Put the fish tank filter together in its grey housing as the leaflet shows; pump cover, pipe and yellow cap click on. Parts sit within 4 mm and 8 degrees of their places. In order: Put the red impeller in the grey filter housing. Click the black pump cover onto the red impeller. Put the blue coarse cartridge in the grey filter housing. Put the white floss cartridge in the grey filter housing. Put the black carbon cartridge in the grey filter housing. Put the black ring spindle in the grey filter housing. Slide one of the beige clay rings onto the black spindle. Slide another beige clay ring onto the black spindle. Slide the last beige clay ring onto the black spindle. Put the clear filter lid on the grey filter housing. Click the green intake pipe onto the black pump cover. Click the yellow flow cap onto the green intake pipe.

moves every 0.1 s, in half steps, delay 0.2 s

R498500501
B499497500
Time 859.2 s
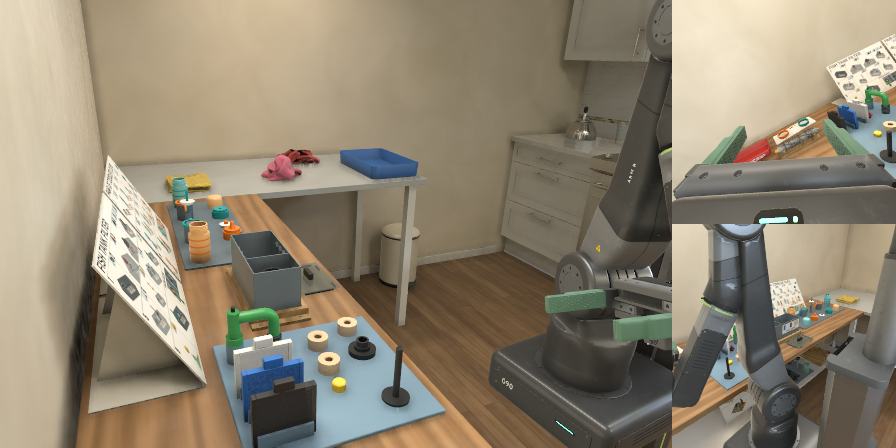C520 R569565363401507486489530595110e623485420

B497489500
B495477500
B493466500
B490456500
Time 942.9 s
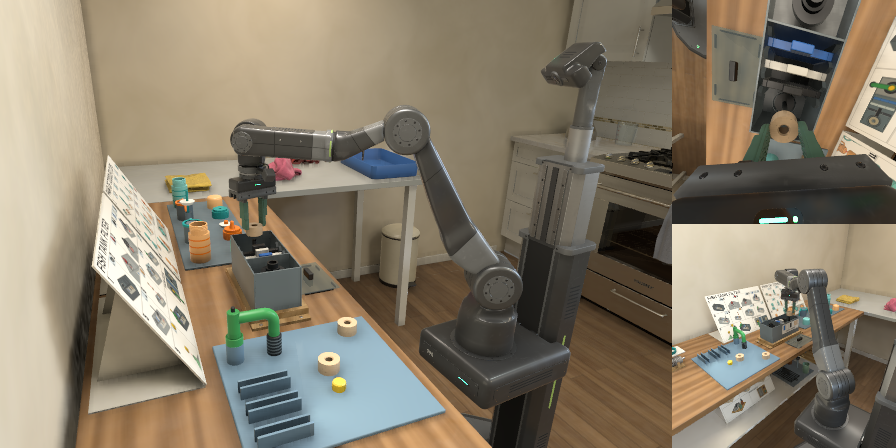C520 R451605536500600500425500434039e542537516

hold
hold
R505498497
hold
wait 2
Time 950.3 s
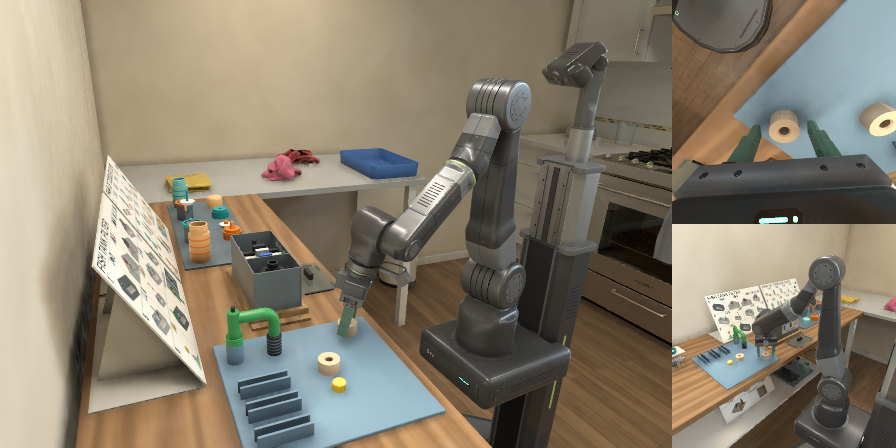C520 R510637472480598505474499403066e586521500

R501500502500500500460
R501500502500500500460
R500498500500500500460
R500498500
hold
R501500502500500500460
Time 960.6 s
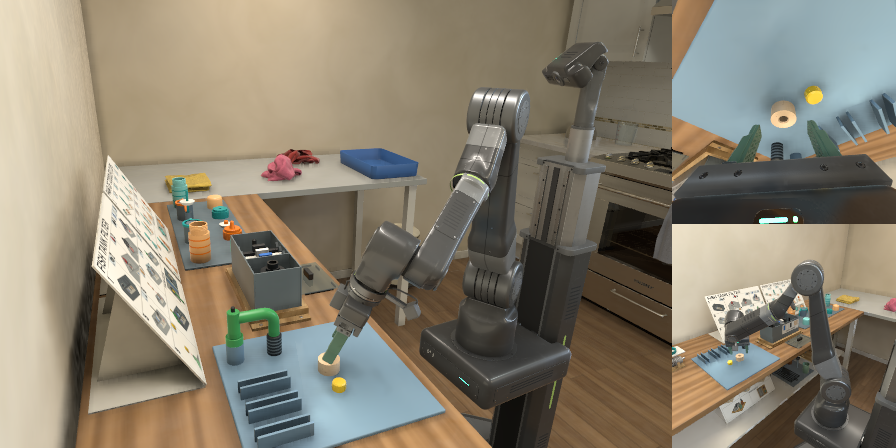C520 R503629438461591509477500403066e582524485

hold
hold
R498510504
R495524503
R492534503
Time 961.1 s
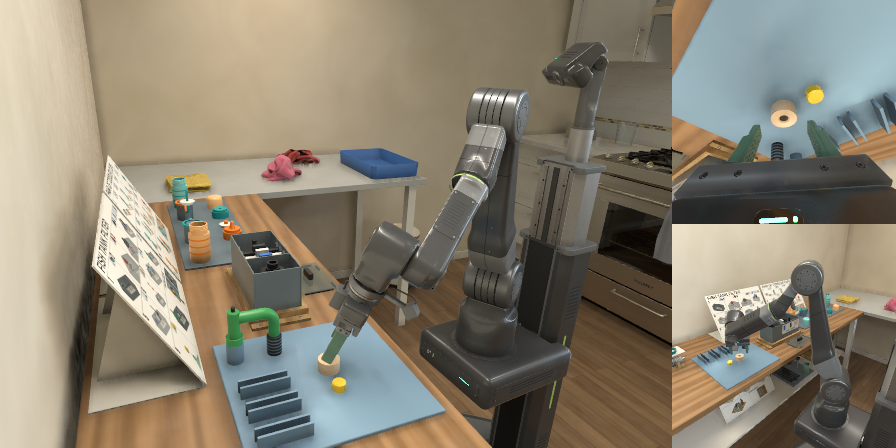C520 R502629439461591509477500403066e581524485

R492536503
R497524502
R499512503
hold
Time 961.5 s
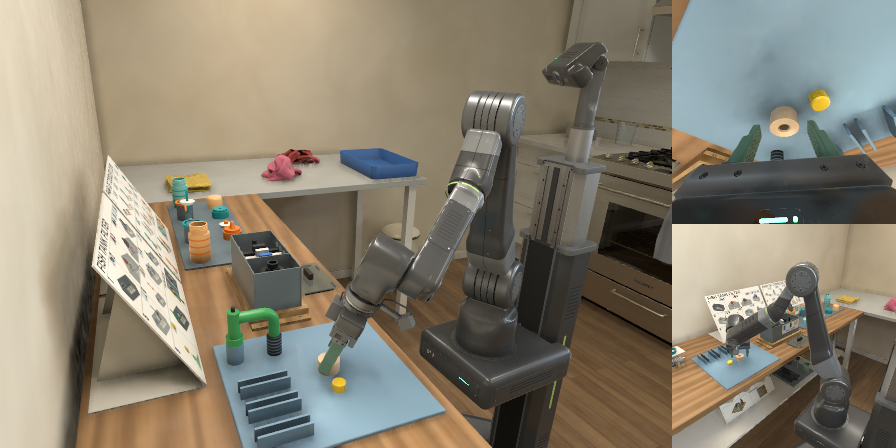C520 R501635439461591509477500403066e578526482

hold
R500498500500500500460
R500498500500500500460
R501498502500500500460
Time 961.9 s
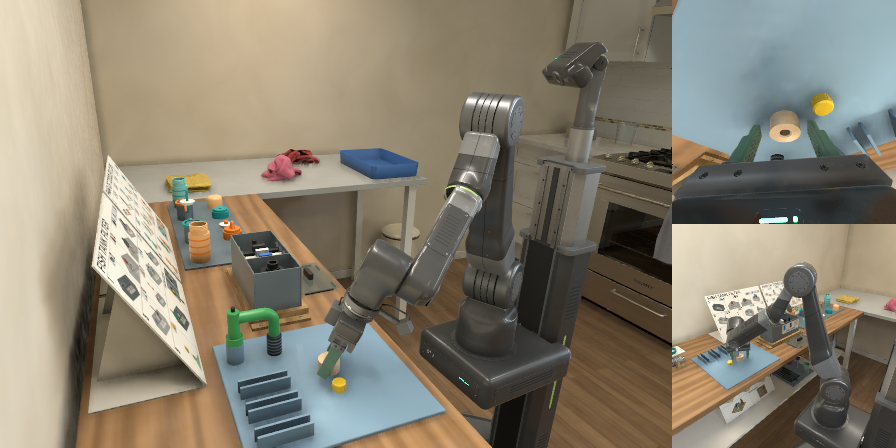C520 R501637439461591509477500403066e577526481

R501498502500500500460
R501500502500500500490
R501500502500500500490
R501498502500500500490
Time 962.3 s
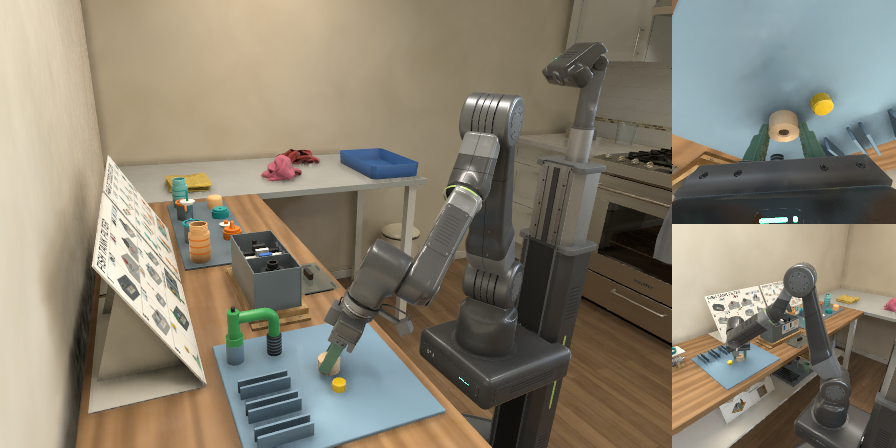C520 R501637439461591509477500403041e577526481

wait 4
R501482502
R499462503
R498434511
R492414520
R482408538
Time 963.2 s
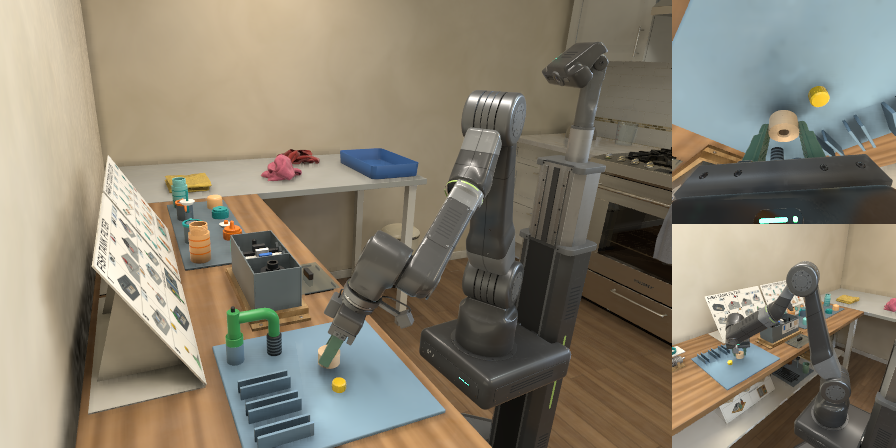C520 R500632439461592509477500403040e579526483

R472414555
R463428571500504500500
R458444581500508500500
R456458589500518500500
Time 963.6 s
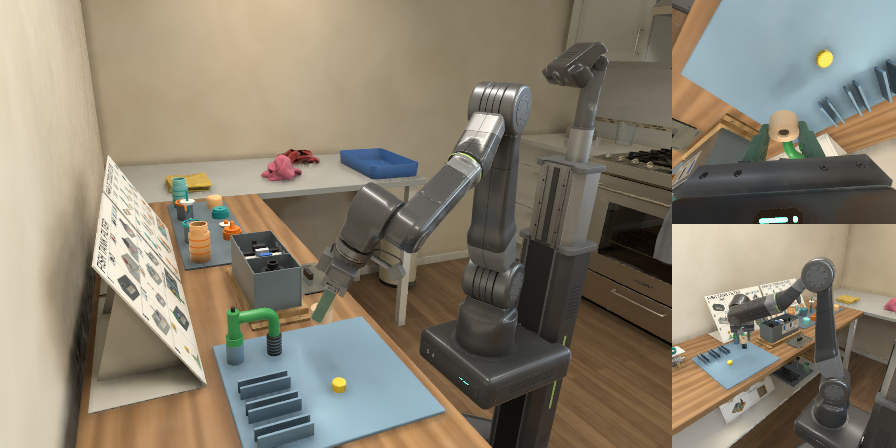C520 R495612449461592509477500403040e584522493

R454468593501528502500
R454480596503528501500
R452486597503526501500
R450492598501524502500
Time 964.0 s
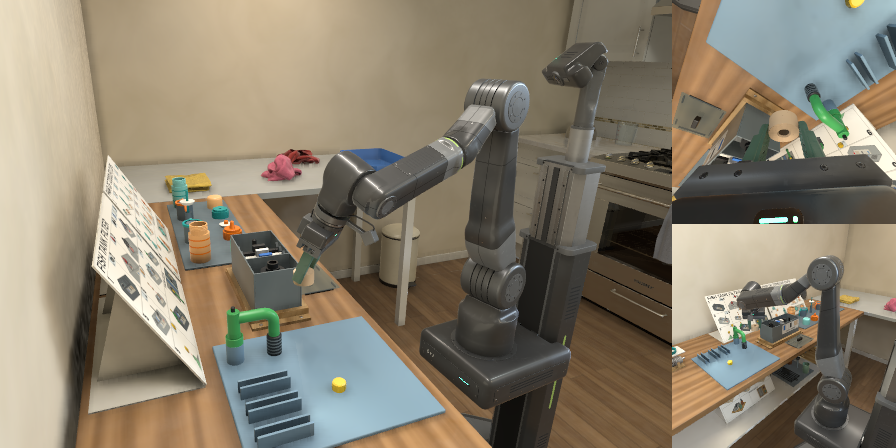C520 R487605466463592513465499406040e585521500

R450496598501520502500
R452500597501518502500
R452500597501520502500
R452500597500520500500
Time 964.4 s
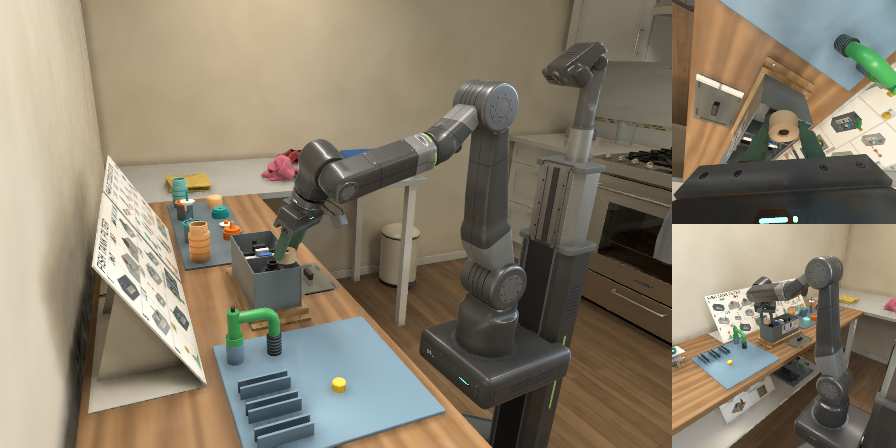C520 R475602490466592521448500415040e580522502

R452502597502518499500
R452502597503518501500
R451500596501518502500
R455502591501522502500
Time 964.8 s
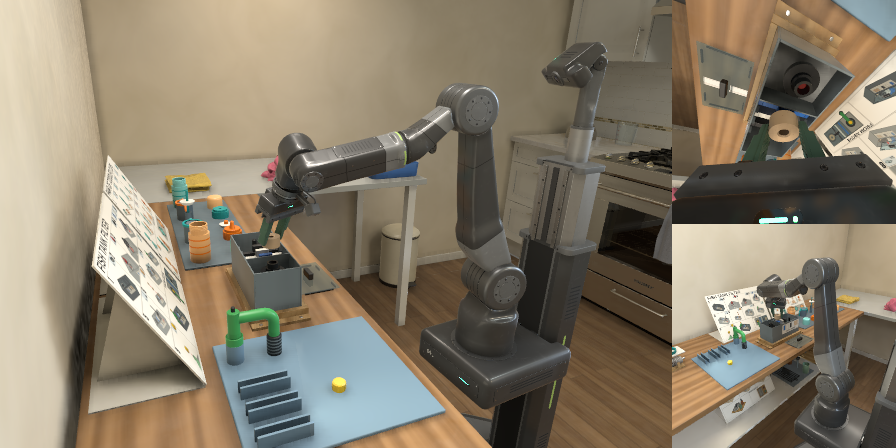C520 R465603508469592525438500422040e571524504

R461504582501522502500
R466508568501514502500
R475512556
R486512533
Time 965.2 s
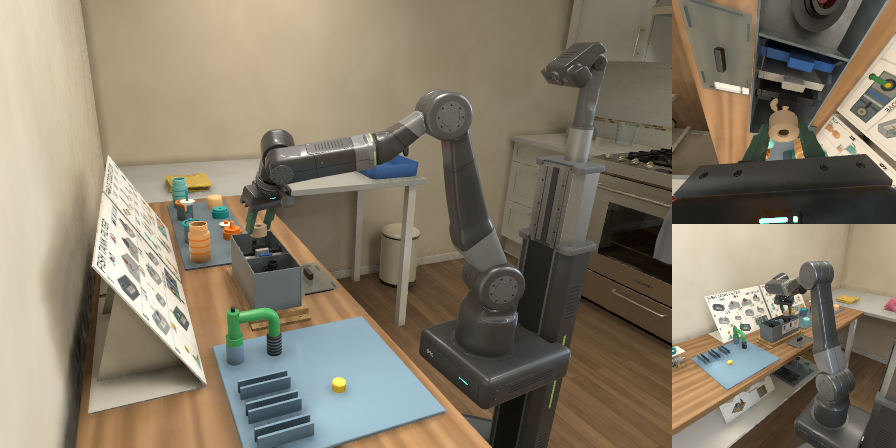C520 R454604530473592530425500433040e560527508

R496510512
hold
hold
R502498499
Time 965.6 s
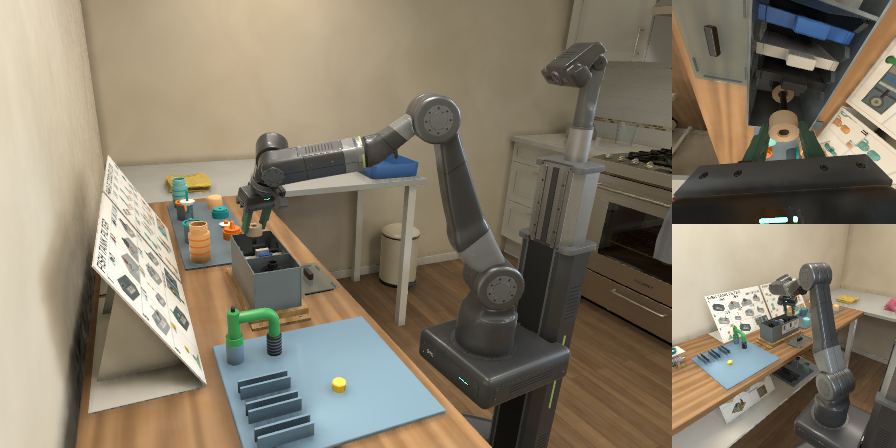C520 R451607536473592530425500434040e555529510

hold
hold
hold
R505496497
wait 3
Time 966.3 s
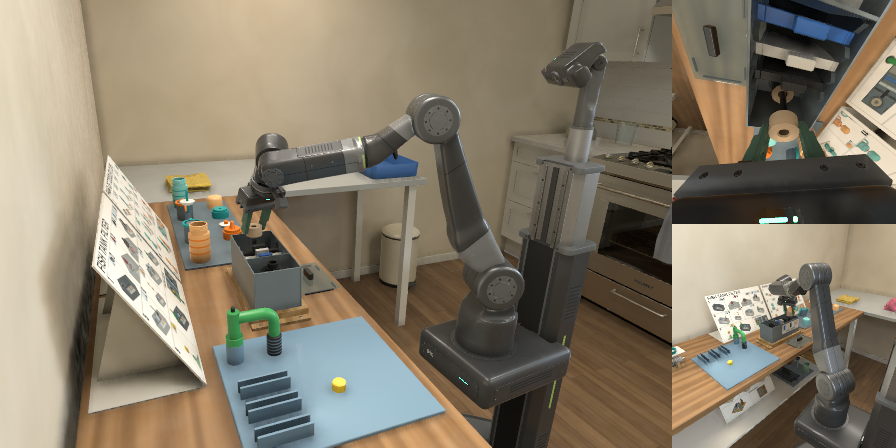C520 R451607536473591530425500434040e555529510

R503508498
R503520498
R502532499
R502540499
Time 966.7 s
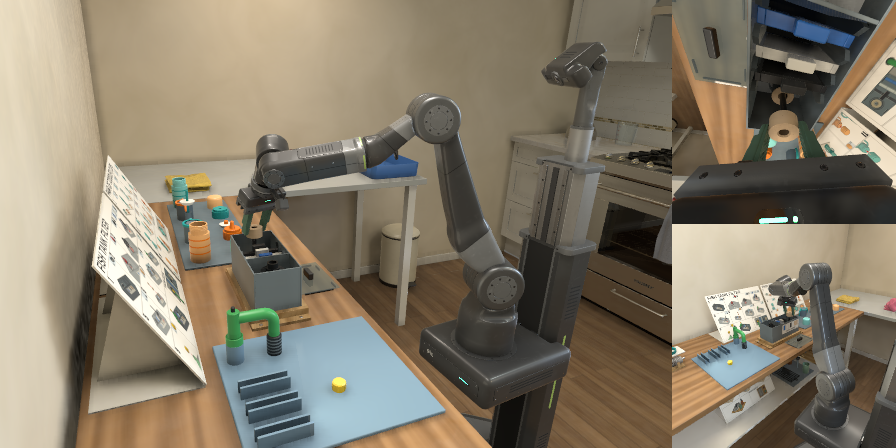C520 R451608536473591530425500434040e555529510

R502550499
R503556501
R503540501
R503518501
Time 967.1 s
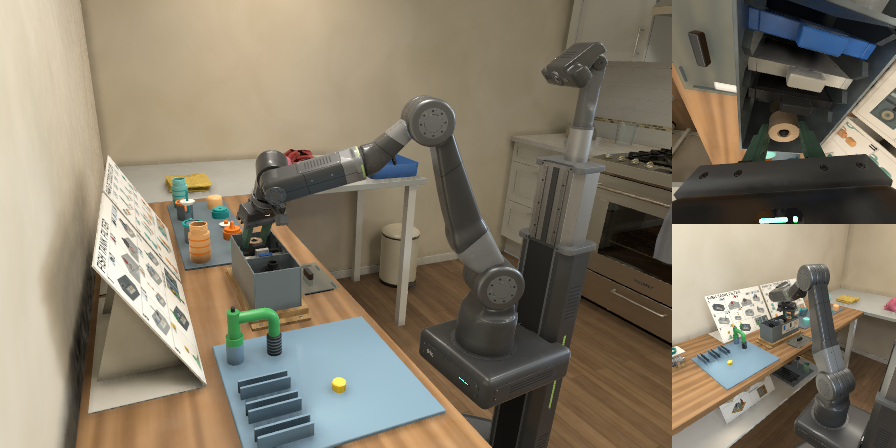C520 R451618536473591530425500434040e552531509

R504504499
hold
R502498499
hold
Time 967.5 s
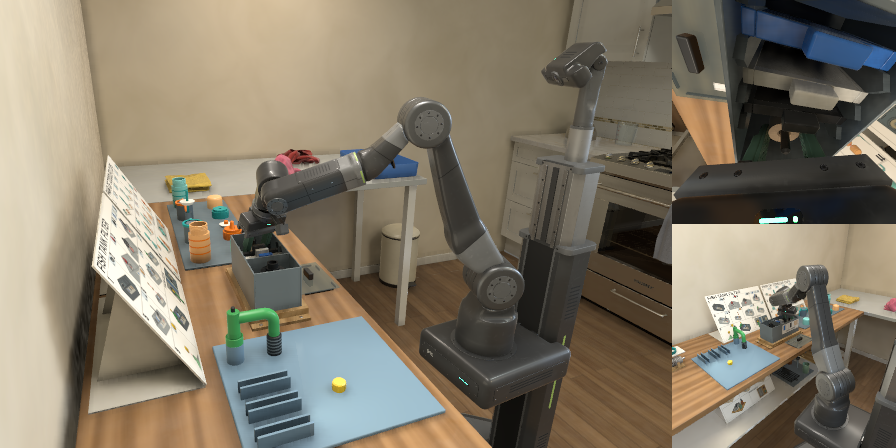C520 R451623536473591530425500434040e550532509

R502498499500502500510
R502498499500502500508
R503498501500500500500
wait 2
R503498498
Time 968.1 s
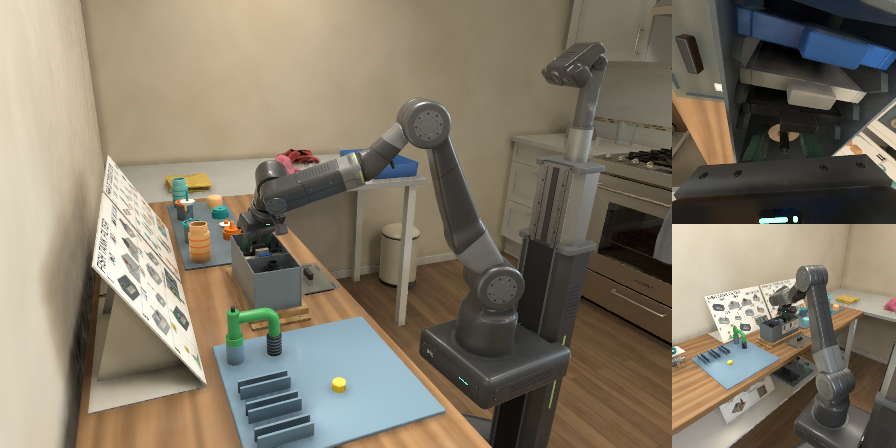C520 R451623536474592530424500435050e550532509

R503496498
R503480501
R506458501
R516430502
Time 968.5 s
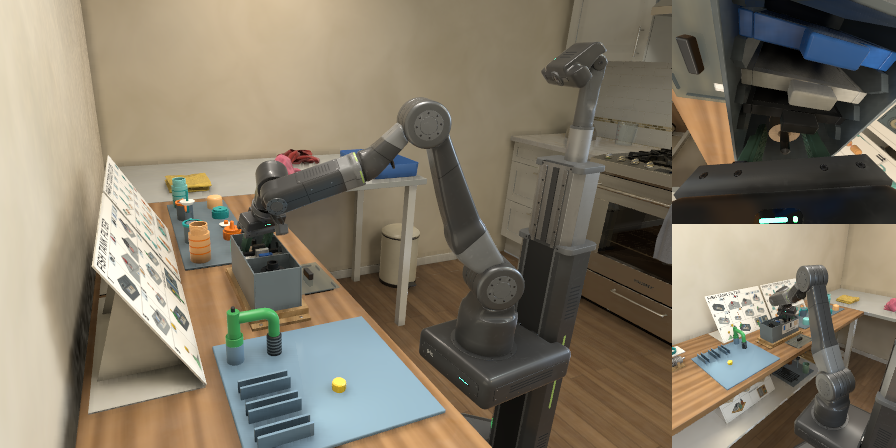C520 R451622536474592530424500435048e550532509

R526414502500498500522
R533430502500488500500
R534458504500478500500
R528480503500470500500
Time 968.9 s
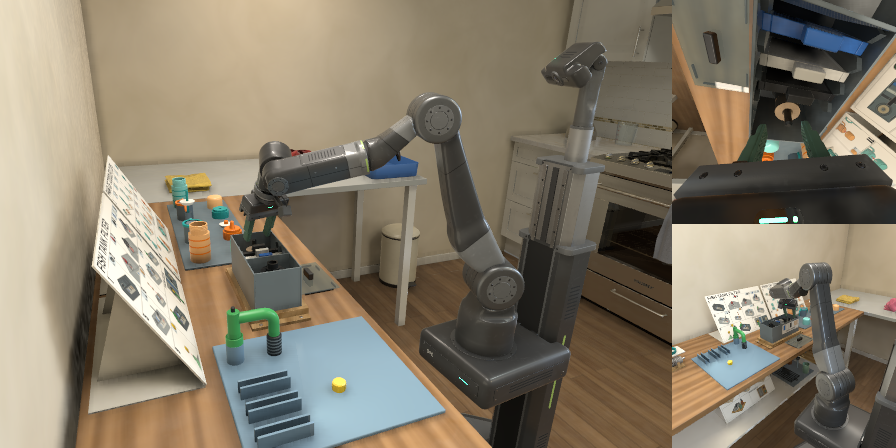C520 R454609536473592530425500434048e557529510

R524490500500466500500
R523494499500464500500
R524496500500462500500
R527498501500462500500
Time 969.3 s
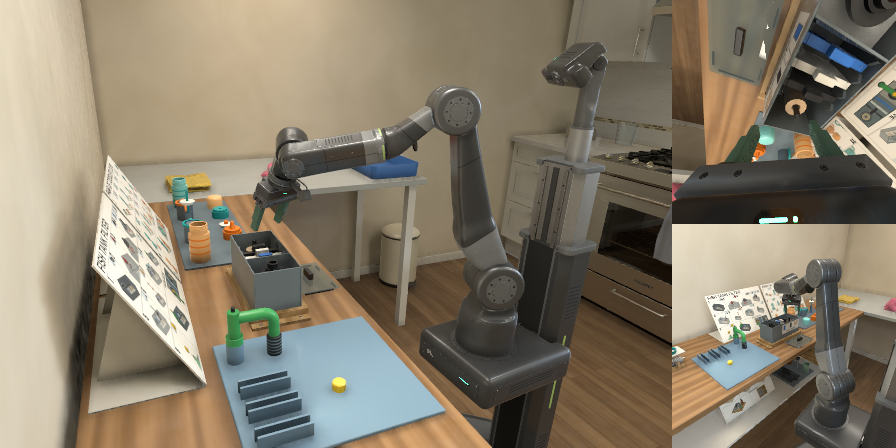C520 R460603537468592524441500420070e566525511

R530502502502462499500
R534504501502462499500
R536506500500462500500
R536508500500462500500
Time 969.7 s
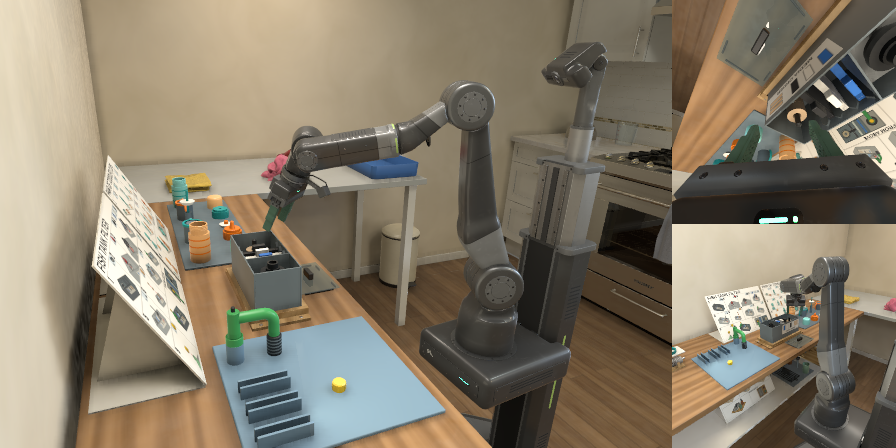C520 R464603537463592515463500407070e574522513

R534510501499462498500
R532512500499462498500
R529512500500462500500
R526512499500462500500
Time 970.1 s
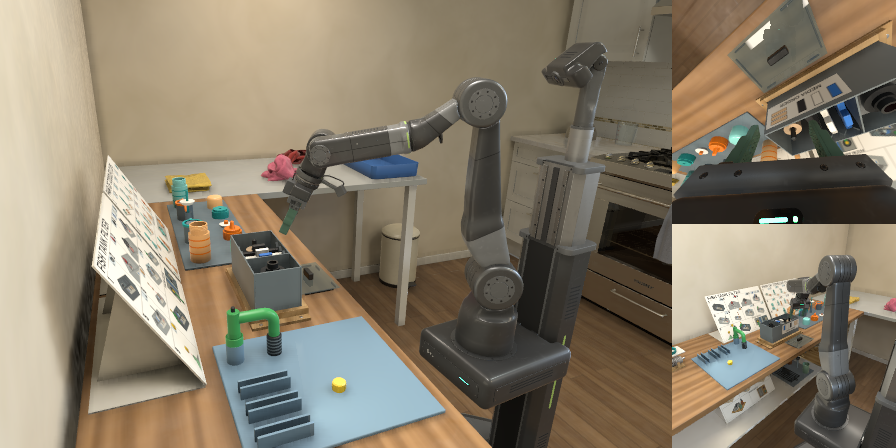C520 R473605537460592502495500400070e580521514

R525514498500462500500
R522516497500462500500
R523518499502466499500
R530536502502478499500
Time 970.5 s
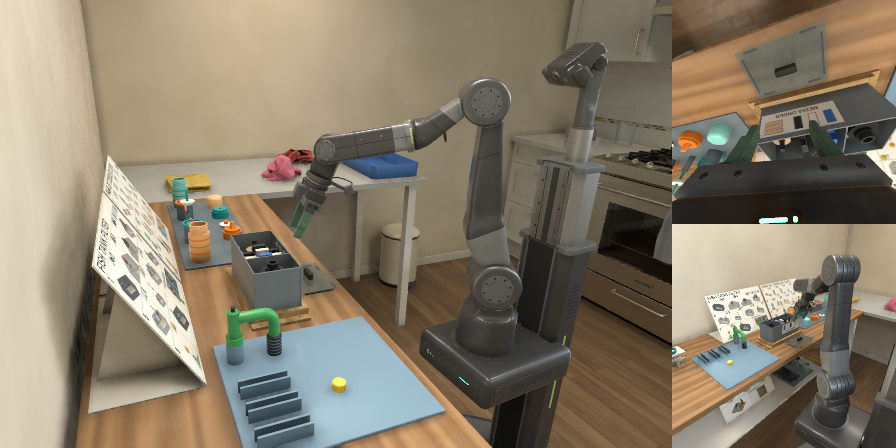C520 R478609537461592490524500403070e583520516

R537558504499490498500
R532572505
R521574503500498500500
R512554499
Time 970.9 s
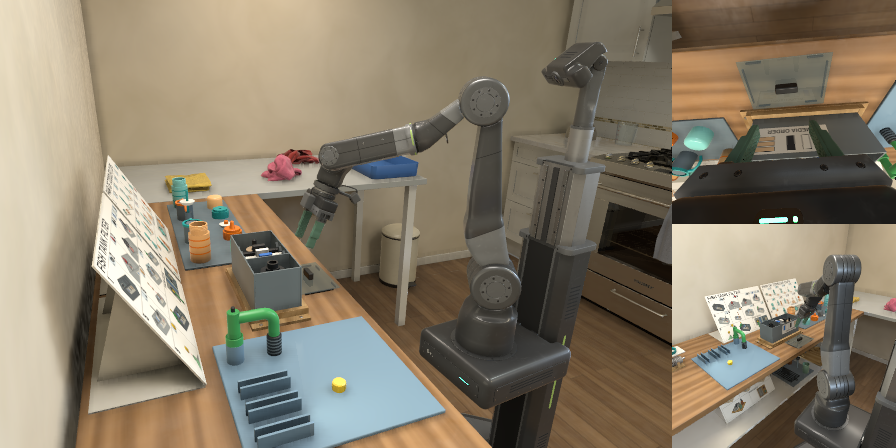C520 R484617538464592484541500409070e583520517

R504530499
R502512499
hold
hold
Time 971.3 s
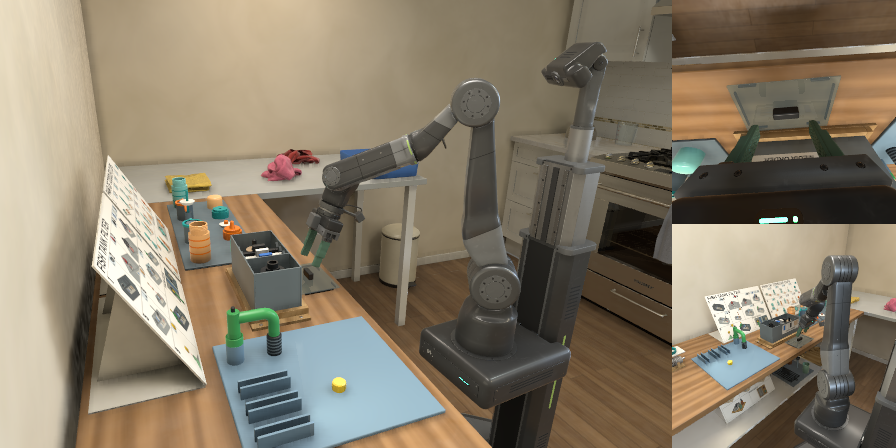C520 R487628538464592483542500409070e578521518

hold
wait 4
R501512494500502500500
R500526493
R497536492
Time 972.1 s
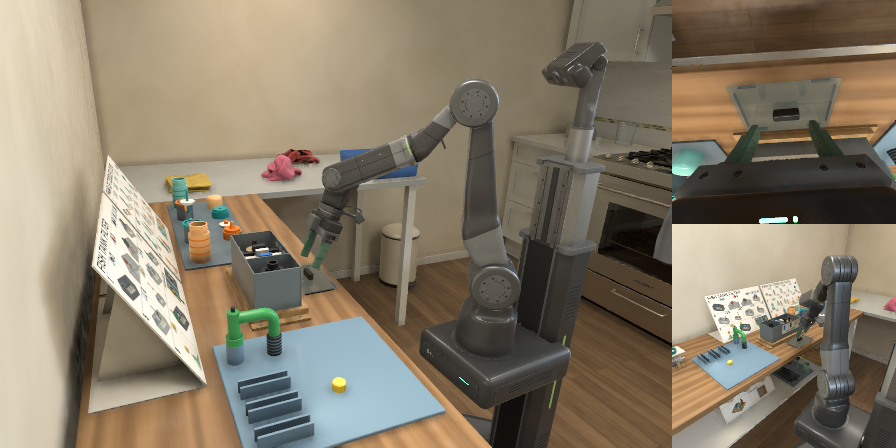C520 R487630538464592483542500409070e578521518

R496536493
R497526495
R499512496
R501504497
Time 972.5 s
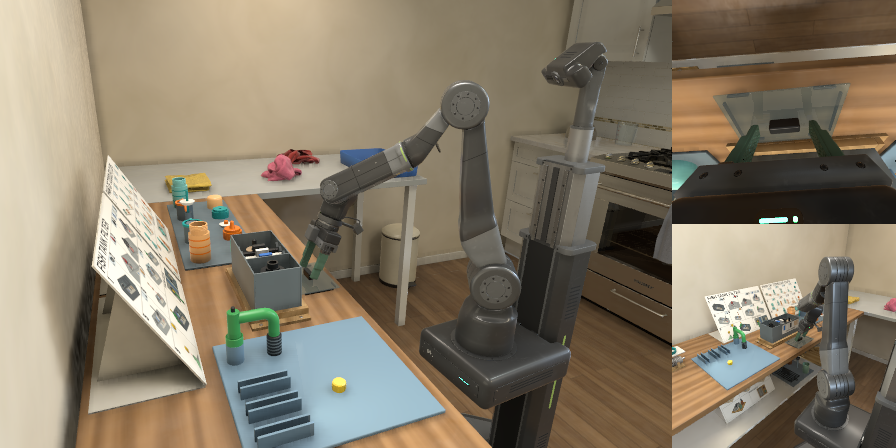C520 R486637537464592484541500409070e573523518

R502500499
hold
R502498499500500500460
R502498499500500500460
R502498499500500500460
hold
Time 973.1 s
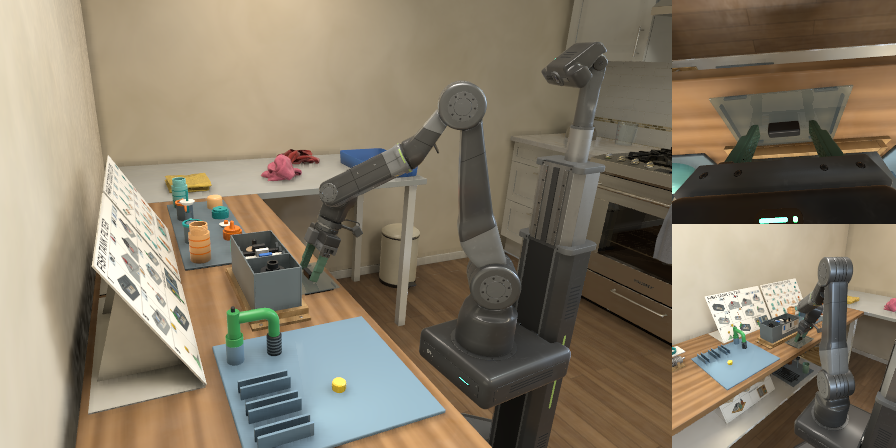C520 R486638536464592484541500409070e572523519

R502500499501500502460
R502500499501500502490
R502500499500500500490
R500500500500500500490
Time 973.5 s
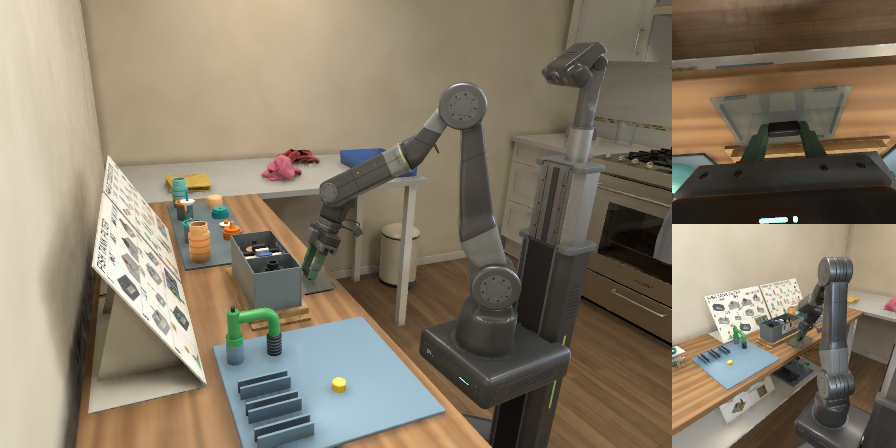C520 R486638536464592484541500409043e572523518

R500500500
hold
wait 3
R502482499
R502462499
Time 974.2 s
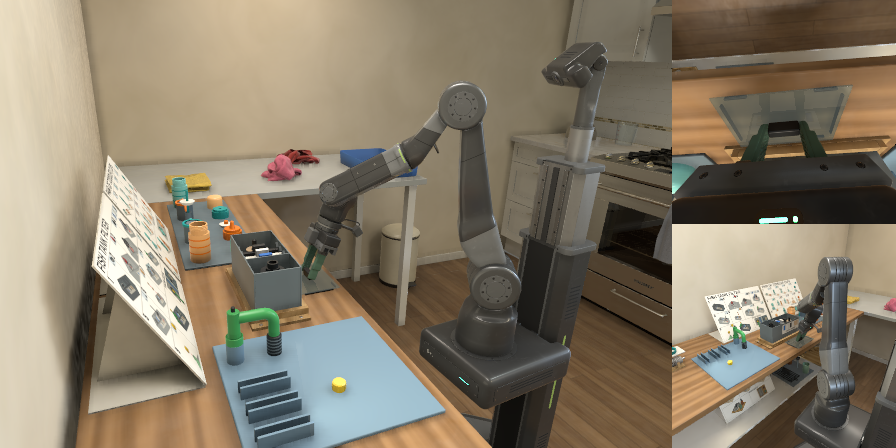C520 R486638536464592484541500409043e572523519

R501432497
R498408497
R495394496
R491392497
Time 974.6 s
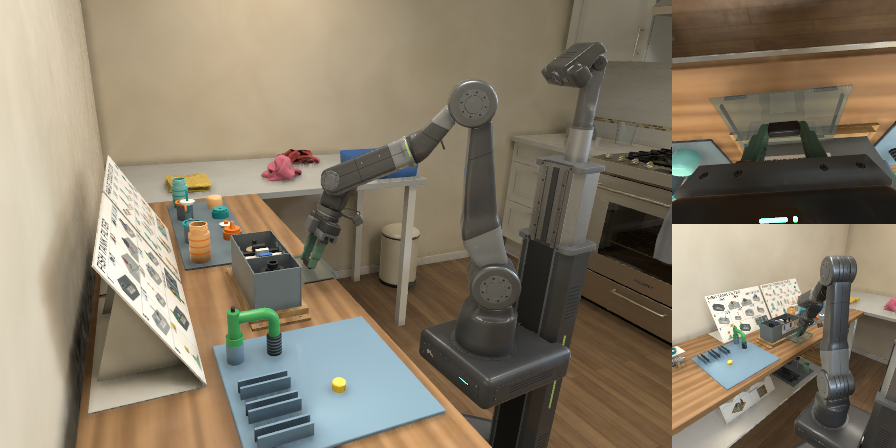C520 R486627536464592484541500409043e577522518

R483394492
R469400487
R447424478499502503500
R426454468500502507500
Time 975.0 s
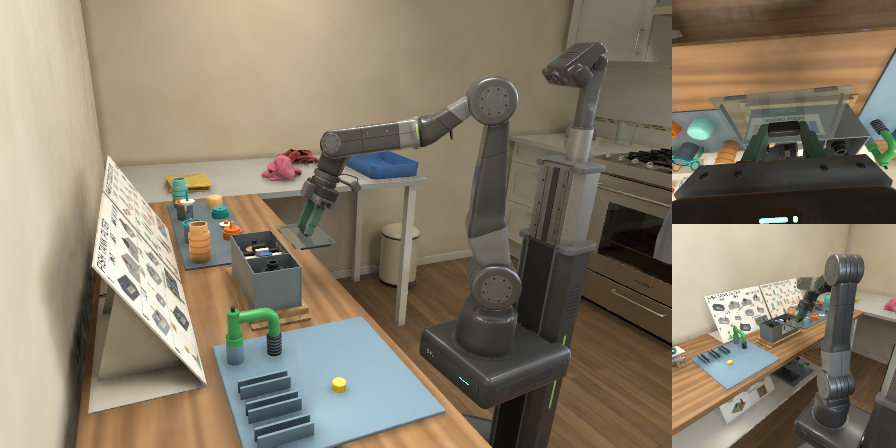C520 R484607535464592484541500409043e587520516

R412492463499502510500
R409520462499504510500
R424534469500502507500
R447534478501500504500
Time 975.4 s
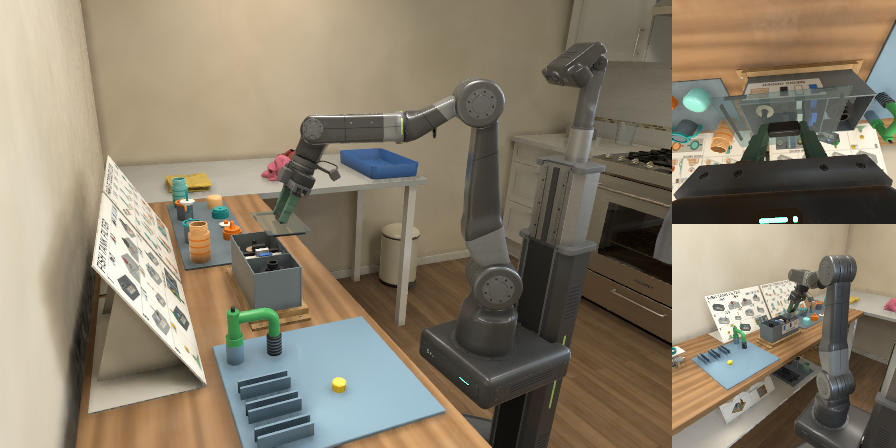C520 R466597528460590485539502408043e579521515

R472524487
R491514494
hold
hold
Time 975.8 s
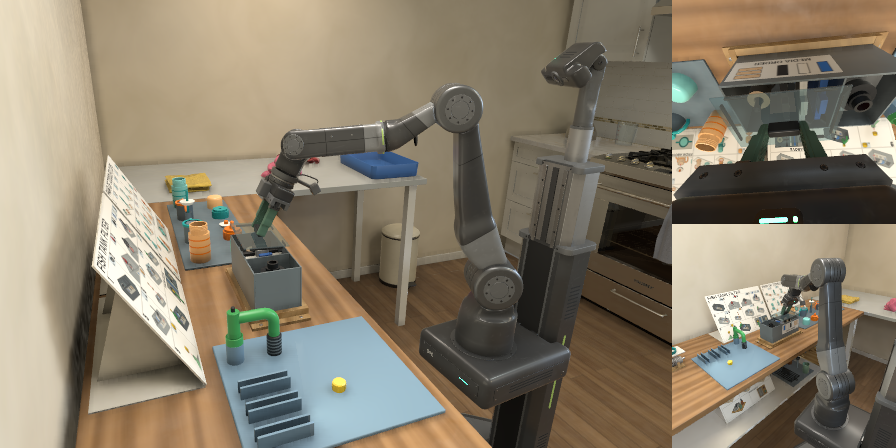C520 R456603524458589485539503408043e568524514

hold
R503506501
R503514501
R502514499499500503500
R502508499
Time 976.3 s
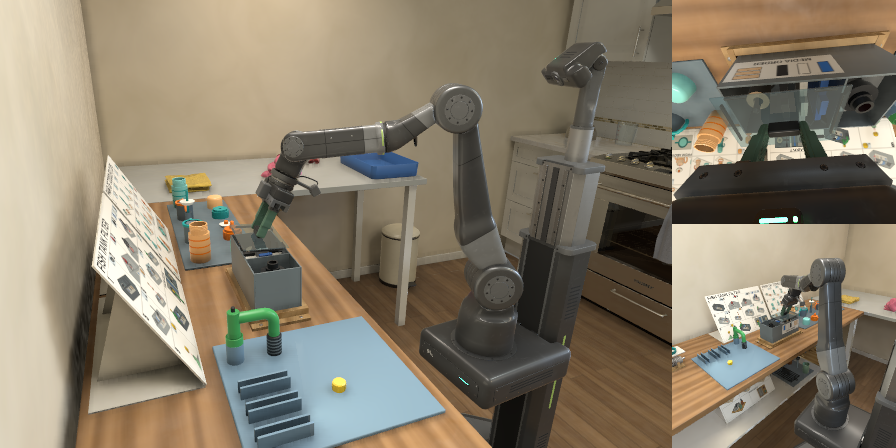C520 R455605524457589485539503408043e567524514

R508502497
R512500497
R509502496499500496500
R505504497499500491500
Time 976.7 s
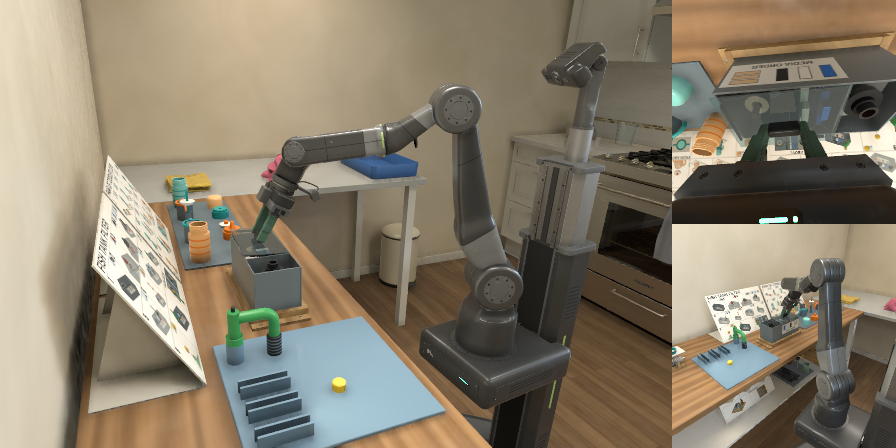C520 R456607524456589485539503408043e567524514

R503506498501500490500
R501506497501500490500
R499504498500500493500
R497502499
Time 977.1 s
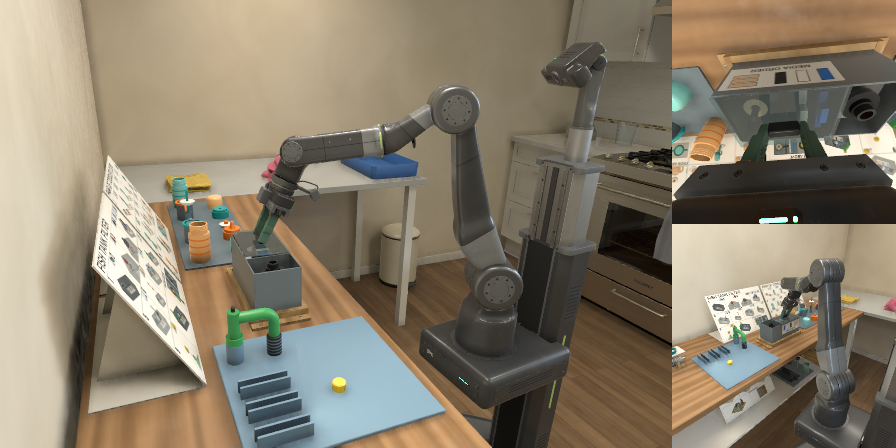C520 R456608524460590485538501408043e566525514

hold
hold
hold
R502500499500500500515
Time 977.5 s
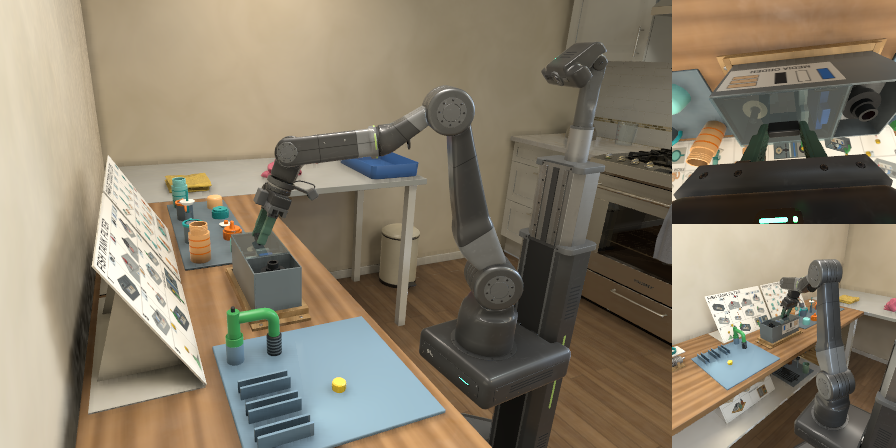C520 R456609524464592485538500408043e563526514

hold
hold
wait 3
R502488499
R502472499
